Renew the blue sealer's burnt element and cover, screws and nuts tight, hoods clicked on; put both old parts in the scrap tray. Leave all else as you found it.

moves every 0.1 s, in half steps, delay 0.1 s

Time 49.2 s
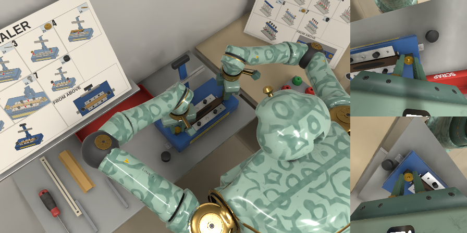C561 R551761420500600501510501401022e620722435 L506762381500600500404500473022e458687331

R500498500500406500500 L500498500500404500500
R501498498500380500500 L500498500500380500500
R501498498500376500500 L501498498500376500500
R501498498500376500500 L501498498500376500500
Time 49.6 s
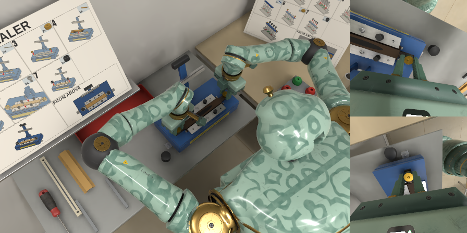C561 R551761420500600500571500429022e621717436 L506762381500600499442499418022e458690331

R501498498500376500500 L501498498500376500500
R501498498500376500500 L500498500500376500500
R501498498500376500500 L500498500500378500500
R501498498502376501500 L500498500500376500500
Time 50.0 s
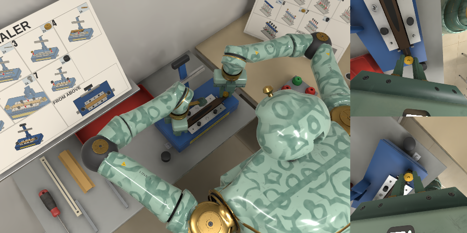C561 R551761420500600500599500511022e622711436 L506762381500600499528499404022e457693330

R501500498502376501500 L500498500500376500500
R501500498500376500500 L500498500502376501500
R501500498500378500500 L500498500502376501500
R501500498500378500500 L500498500502376501500e496534499
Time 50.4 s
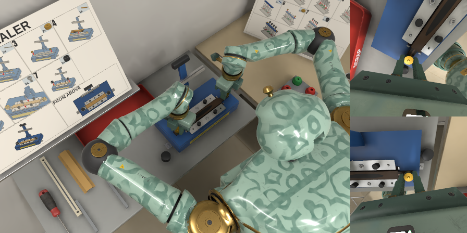C561 R551761420500600500553500585022e622705436 L506762381500600499592499461022e456698330

R501500498500376500500 L499498502502376501500
R501500498500376500500 L499498502502376501500
R501500498500376500500 L499498502502376501500
R501500498500376500500 L499498502502376501500
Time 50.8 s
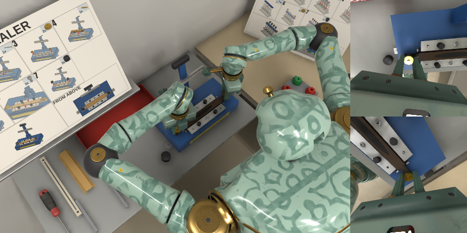C561 R551761420500600500467500595022e622700436 L506762381500600499588500548022e455705330

R501500498500376500500 L499498502502376501500
R501500498500376500500 L499498502502376501500
R501500498500376500500 L499498502502376501500
R501500498500376500500 L497498500502376501500
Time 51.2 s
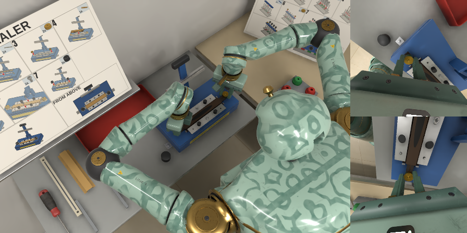C561 R551761420500600500406500533022e621695435 L506762381501600499517501599022e455711330

R503500497500378500500 L497498500500376500500
R503500497500378500500 L497498500500376500500
R503500497500384500500 L498498499502384501500
R503500497500424500500 L498498499502426501500
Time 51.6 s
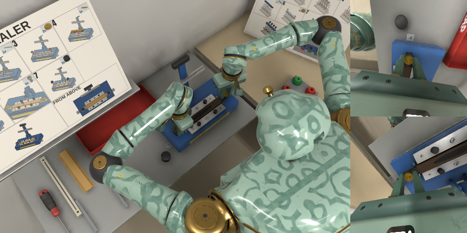C561 R551761420500600501415500448022e621691435 L506762381501600499434501575022e456718331

L498498499500472500500
hold
R501500498498500499500
hold
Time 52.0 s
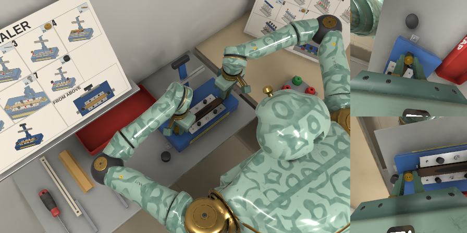C561 R551761420500600501429500430022e620690434 L506762381501600500419501558022e457721331

hold
R503500497500502500510 L498500499499500502510
hold
L501498498500502500500
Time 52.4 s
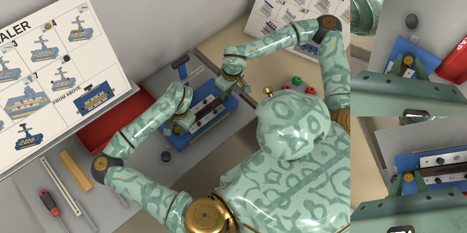C561 R551761420500600501429500430032e620690434 L506762381500600499418501557032e457721331

L501498498
R498498499500508500500 L501500498500510500500
R498498499500550500500 L501500498500550500500
R500498500500594500500 L500500500500596500500
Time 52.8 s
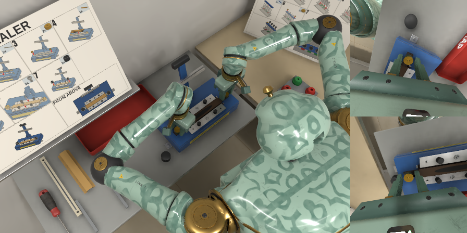C561 R551761420500600500425500434032e620690434 L506762381500600499422501563032e457720331

R502500501500618500500 L500498500500620500500
R500500500500624500500 L501498498500624500500
R501498498500624500500 L501498498500622500500
R501498498500624500500 L501498498500624500500
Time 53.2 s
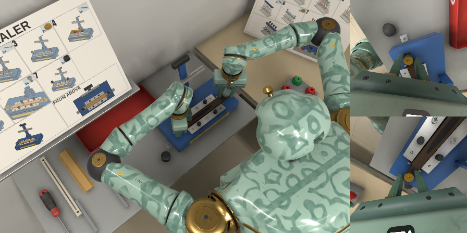C561 R551761420500600500401500513032e621693435 L506762381500600499496501600032e456714330

R501500498500624500500 L501498498500624500500
R500500500501624498500 L500498500501624498500
R500500500501624498500 L500500500501622498500
R500498500500622500500 L500500500500622500500
